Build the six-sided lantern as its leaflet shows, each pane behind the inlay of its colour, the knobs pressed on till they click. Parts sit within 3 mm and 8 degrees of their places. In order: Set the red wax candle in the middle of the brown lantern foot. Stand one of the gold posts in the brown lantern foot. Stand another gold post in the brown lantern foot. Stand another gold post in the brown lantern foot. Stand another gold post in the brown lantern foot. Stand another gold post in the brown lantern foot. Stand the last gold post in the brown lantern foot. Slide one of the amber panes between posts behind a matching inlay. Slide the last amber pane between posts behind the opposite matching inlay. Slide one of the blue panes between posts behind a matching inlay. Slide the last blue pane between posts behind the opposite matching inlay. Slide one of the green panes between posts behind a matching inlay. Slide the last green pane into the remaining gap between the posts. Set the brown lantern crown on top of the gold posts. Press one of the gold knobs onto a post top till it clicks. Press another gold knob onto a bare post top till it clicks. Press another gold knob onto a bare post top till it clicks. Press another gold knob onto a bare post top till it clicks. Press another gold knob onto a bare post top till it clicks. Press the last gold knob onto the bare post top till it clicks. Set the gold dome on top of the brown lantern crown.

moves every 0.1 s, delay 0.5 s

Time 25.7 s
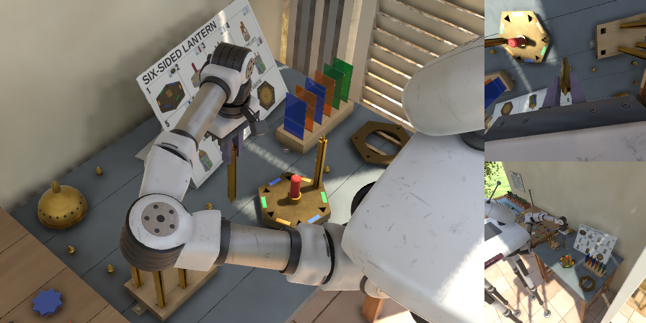C546 R499729475500600500437500422018e468677394

R528516522500492500500
R517516514500494500500
R507510506
hold
hold
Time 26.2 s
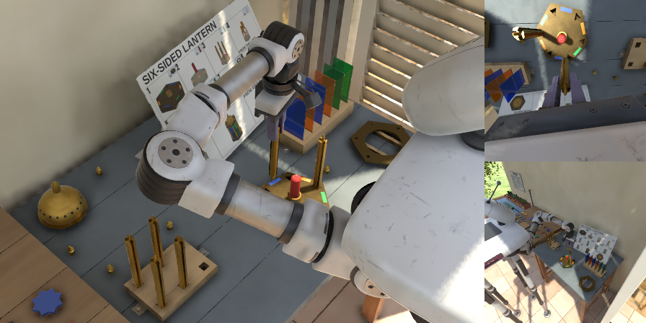C546 R521732493500600499454499411018e474673420

hold
R499502500
R499504500
R500507499
R500509499
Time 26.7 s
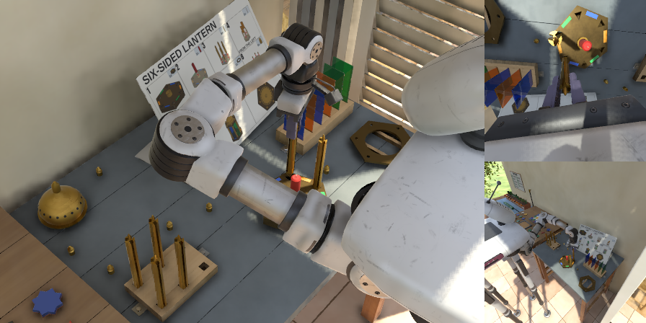C546 R527738498500600499460499408018e475674426

R500511500
R500511500
R500507500
hold
hold
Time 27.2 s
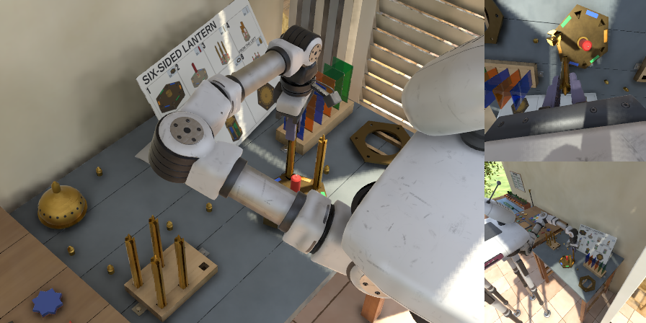C546 R527740498500600499460499408018e475675426

R500501500500500500518
hold
hold
hold
hold
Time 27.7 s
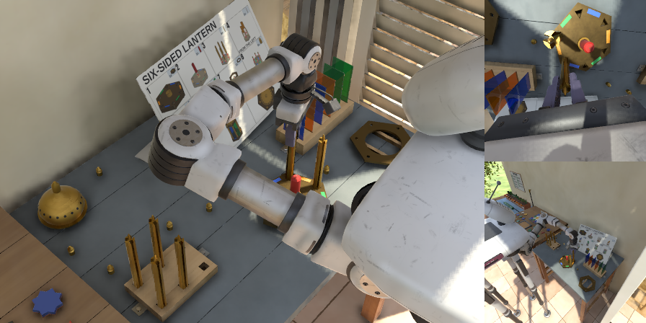C546 R527743498500600499460499408018e475677426

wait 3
R500488500
R499476500
R498468498500499500500
R495466494500498500500e499492490
R487469483500496500500e493500480
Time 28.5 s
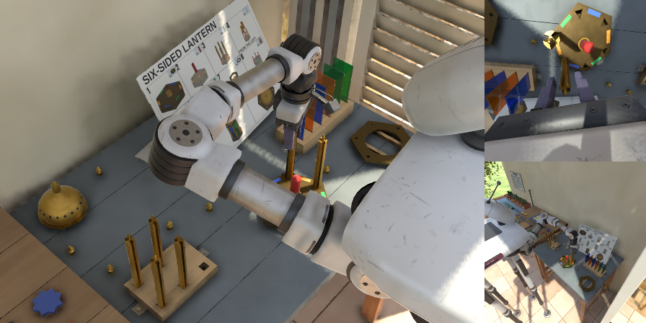C546 R527743498500600499460499408036e475677426

R478474473500494500500e489501467
R472480465500493500500
R469486461499493500500
R467491459499493500500
R466494459500492500500
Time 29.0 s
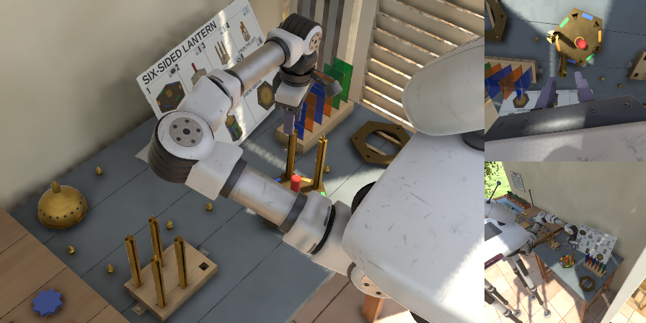C546 R524728495500600500463500407036e474673421

R467497458500492500500e500502445
R467499458499493500500e505498444
R467500458499493500500
R467502459499493500500
R467504459500493500500
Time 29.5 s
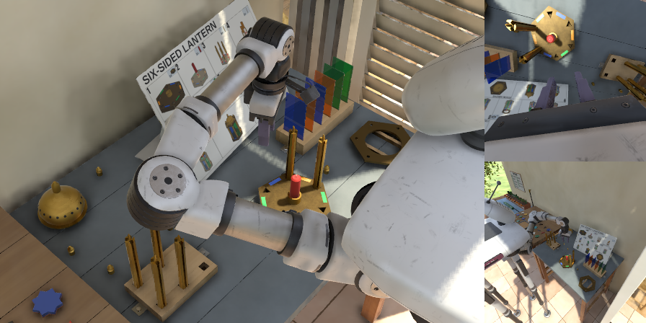C546 R506721472500600500478500403036e469673394

R467506459500493501500
R467507459499493501500
R467509460499493500500e520505457
R468513460500492500500e523504459
R470516463500493500500
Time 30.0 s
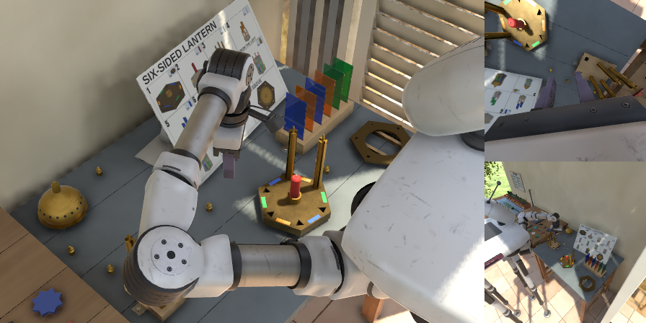C546 R489722449501600500491500400036e473677365

R478517473500495500500
R487517484499496500500
R495511494
hold
R500500500
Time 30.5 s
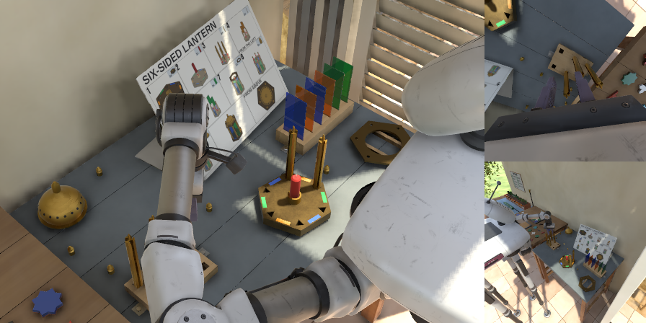C546 R474727430501600501502501400036e483683342

hold
R500501500
R500509500500501500500
R500518501
R500524500500501500500
R500525500
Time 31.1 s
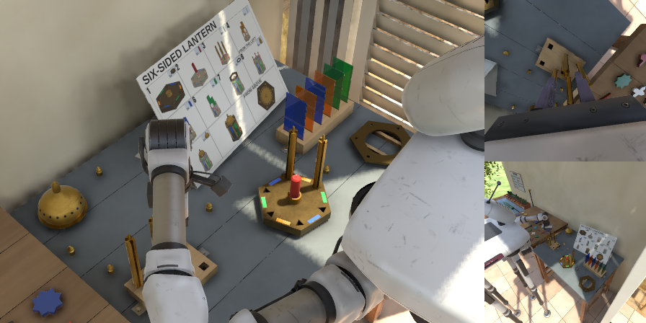C546 R471732426501600500506500400036e485686339

R500521500
R500515500
R500508500
hold
hold
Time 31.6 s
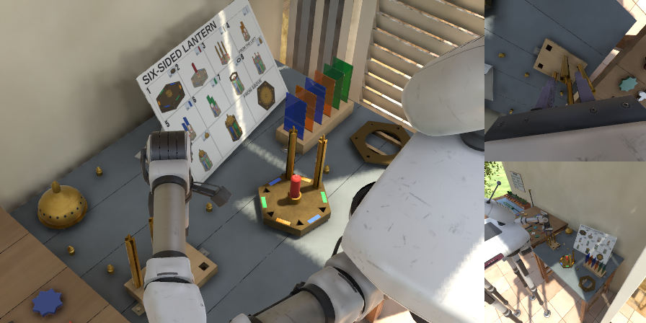C546 R471741426501600500504500400036e485691338

R500499500500501500464
hold
hold
hold
hold
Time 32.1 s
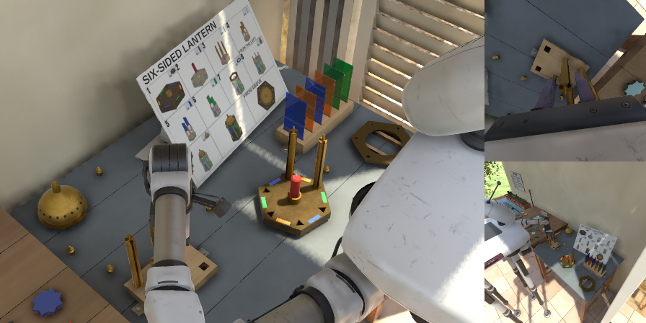C546 R471745426501600500504500400036e484693338

hold
hold
hold
hold
hold
R500488500
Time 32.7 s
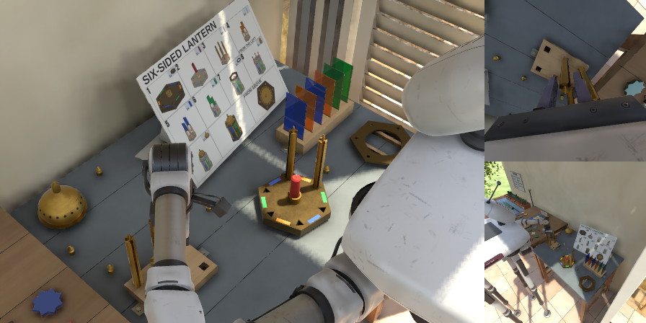C546 R471745426501600500504500400018e484693338

R501477501500499500500
R509473506500497500500
R519476512500495500500
R531481520500492500500
R540486526500491500500
R544490528500490500500
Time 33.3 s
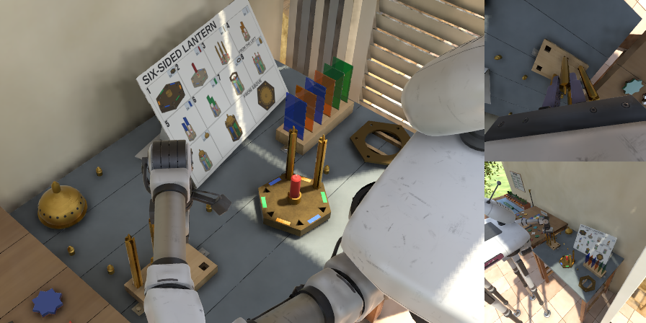C546 R471740426501600500504500400018e485690338

R545492528500490500500
R546494529500490499500
R546496529501490499500
R546498529501490500500e487486546
R546499529500490500500e485493552
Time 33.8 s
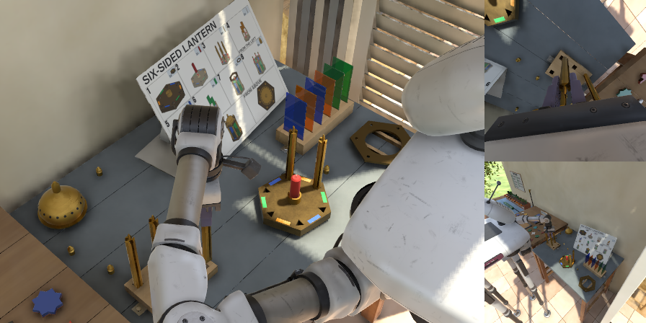C546 R487731437500600499518499402018e480680348

R546501529500490499500e486500558
R545502530501490499500e491500560
R545504530501490500500e493503563
R545506529500490500500e498503565
R544509528500490499500e502508565
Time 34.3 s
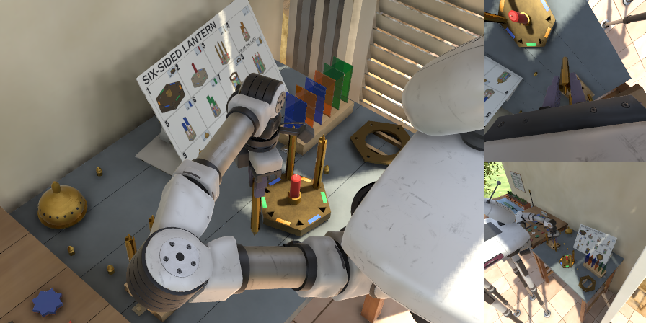C546 R512729453500600499536499407018e473671372

R541512526501491500500e505511560
R530515519501493500500e507509544
R518516511501495500500
R508510505500497499500
hold
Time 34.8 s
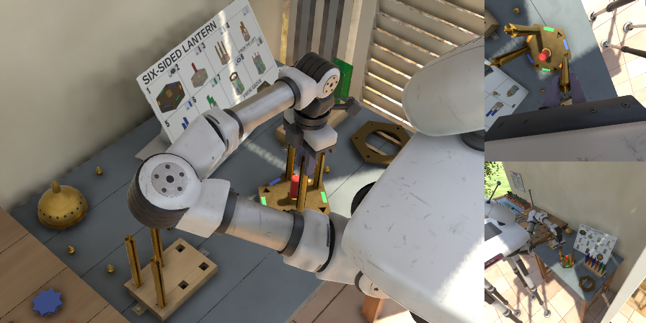C546 R535732468500600499553499415018e471672407

R500500500500500500500
hold
hold
R500501500
R500503500
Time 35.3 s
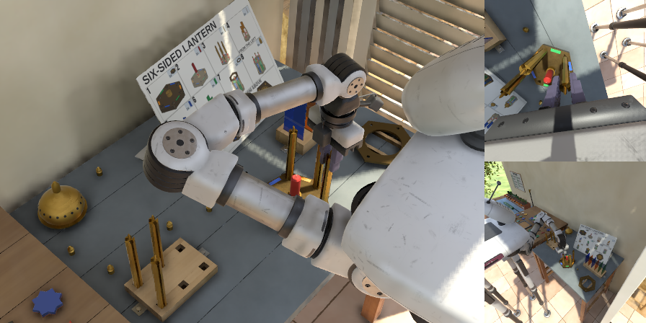C546 R545738474501600499560499420018e473675420

R500506500
R500509500
R500511500
R500512500
R500507500500500500500
hold
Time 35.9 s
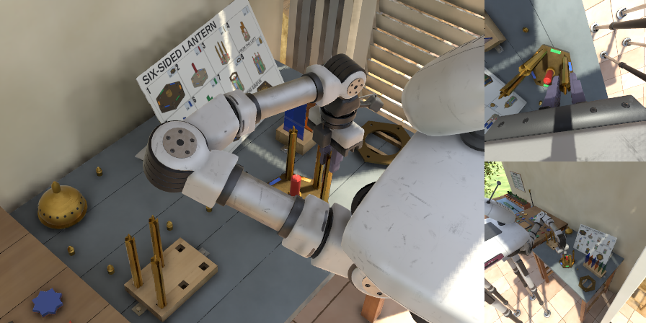C546 R545739474500600499560499420018e473675420

R500501500
hold
R500501500500500500518
hold
hold
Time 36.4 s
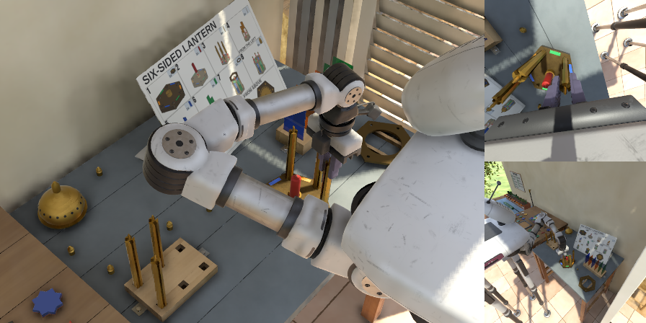C546 R545743474500600499560499420018e473677421

hold
hold
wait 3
R500488500
R499476500
R496470498500499500500
